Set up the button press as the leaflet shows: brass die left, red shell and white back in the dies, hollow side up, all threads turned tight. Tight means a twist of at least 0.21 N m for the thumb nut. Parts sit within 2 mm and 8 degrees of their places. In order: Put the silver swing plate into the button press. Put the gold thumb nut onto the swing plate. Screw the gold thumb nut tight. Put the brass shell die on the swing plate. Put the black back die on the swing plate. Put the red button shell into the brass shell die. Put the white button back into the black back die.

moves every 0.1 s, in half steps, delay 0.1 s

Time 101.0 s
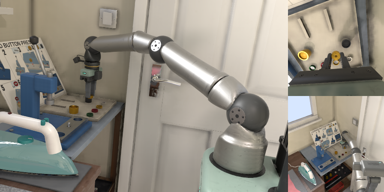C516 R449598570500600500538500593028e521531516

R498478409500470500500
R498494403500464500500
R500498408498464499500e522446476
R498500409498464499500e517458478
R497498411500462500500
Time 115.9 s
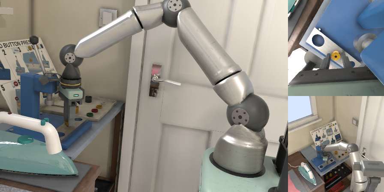C516 R445600488500600500447500585036e525497490

hold
R500500500500540500486
R500500500500582500500e495492481
R498500499500598500500
R500500500500602500500
R500500500500604500500
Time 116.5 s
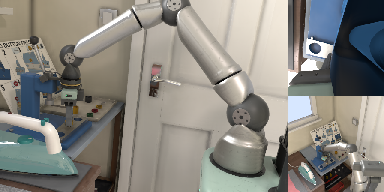C516 R446600488500600500494500600028e524496486

R499500502500604500500
R499500502500604500500
R499500502500590500510
R499500502500516500508
R499500502500436500500e506506525
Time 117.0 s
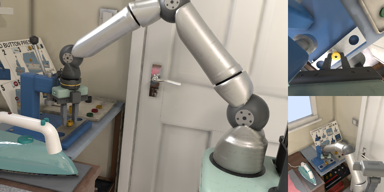C516 R445600488500600500578500562028e522494477

R502500501500402500500
R500500500500396500500
R500500497500394500500
R500500500500396500500
R502500501500396500500e508514535
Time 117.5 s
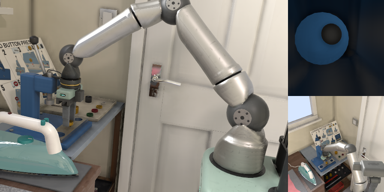C516 R445600488500600500508500600036e523495485

R500500500500410500486
R500500500500486500500
R499500502500564500500
R498500499500598500500
R497500500500606500500
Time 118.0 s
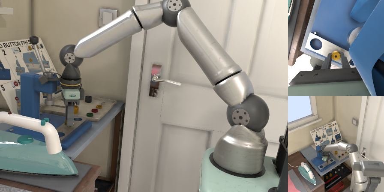C516 R446600488500600500474500597028e524497488

R497500500500608500500e493490474
R499500502500606500500
R499500502502604501500
R499500502502590501510
R499500502500516500508
